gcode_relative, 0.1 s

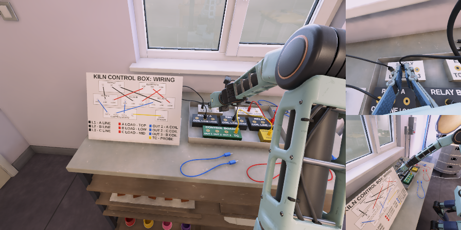R 729 -1 74, 70 14 -70, 20 -98 0, 11. Base. Camera 5 142 588, 77 6 -63, 8 -100 0

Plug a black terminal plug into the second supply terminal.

G91 G1 X0.0 Y0.0 Z0.0 A0.0 B0.0 C0.0 S0.3
